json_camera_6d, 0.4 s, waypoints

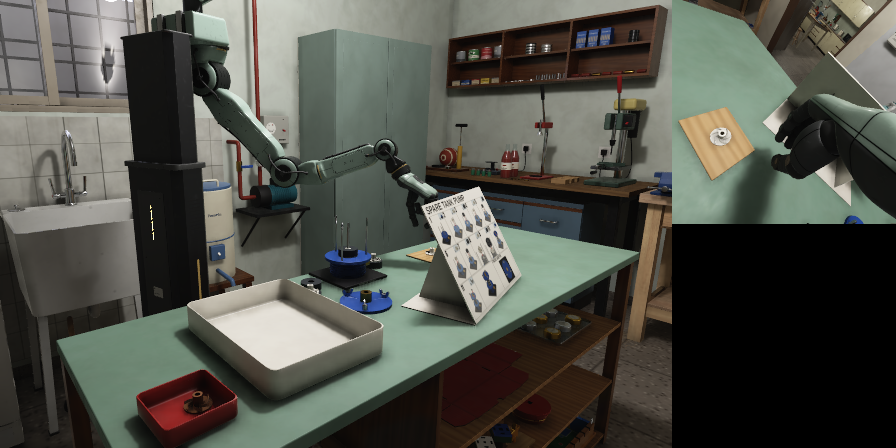R 280 -6 1461, -1 98 22, 91 10 -40, 21, tips 20 36 149, 31 77 150, 8 76 149, -13 48 80. Base. Camera 457, 0 -98 -22
{"arm": {"position": [0.280, -0.006, 1.461], "rotation": [0.410, -0.200, 0.890, 0.912, 0.097, -0.399], "gripper": 0.021, "thumb": [0.020, 0.036, 0.149], "index": [0.031, 0.077, 0.150], "middle": [0.008, 0.076, 0.149], "ring": [-0.013, 0.048, 0.080]}, "base": [0.000, 0.000, 0.000]}

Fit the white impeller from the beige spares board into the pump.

{"arm": {"position": [0.338, 0.021, 1.562], "rotation": [0.400, -0.201, 0.894, 0.916, 0.096, -0.389], "gripper": 0.021, "thumb": [0.020, 0.036, 0.148], "index": [0.031, 0.076, 0.150], "middle": [0.008, 0.076, 0.149], "ring": [-0.013, 0.048, 0.080]}, "base": [0.000, 0.000, 0.000]}
